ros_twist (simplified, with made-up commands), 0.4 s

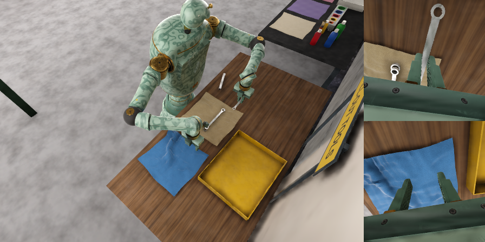R 448 -399 105, 0 0 -100, 100 0 0, 48. L 479 49 80, 0 -1 -100, 100 1 0, 11. Base. Camera 760 -791 1106, -38 40 -83, 77 64 -5

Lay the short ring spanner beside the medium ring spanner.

right_twist: {linear: {x: 0.000, y: 0.000, z: 0.000}, angular: {x: 0.00, y: 0.00, z: 0.00}}
right_gripper: {position: 0.048}
left_twist: {linear: {x: -0.099, y: -0.257, z: -0.016}, angular: {x: 0.01, y: 0.02, z: -0.05}}
left_gripper: {position: 0.000}
cmd_vel: {linear: {x: 0.000, y: 0.000}, angular: {z: 0.000}}
